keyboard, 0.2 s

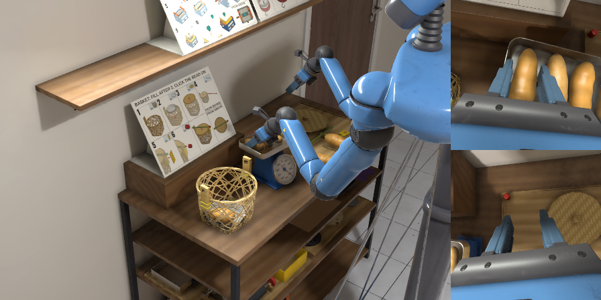R 286 1083 2233, -49 81 32, 55 0 84, 45. L 110 1160 1909, -48 76 45, 69 0 73, 43. Base. Camera 2140, 0 53 85, 100 0 0

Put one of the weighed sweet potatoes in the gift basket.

L> f1 x14
